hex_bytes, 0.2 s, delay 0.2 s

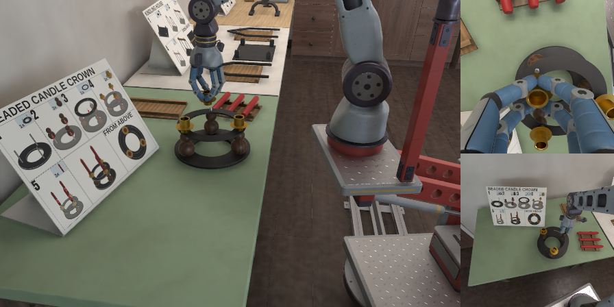R -69 495 1162, 0 100 0, 88 0 -47, 0, tips 19 -7 146, 18 8 146, -18 9 146, -18 -8 146. Base. Camera 644, 0 52 86, 100 0 0

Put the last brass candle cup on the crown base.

8587FE8768057ED7FFFFF800800800800800800800800800800800800800800800
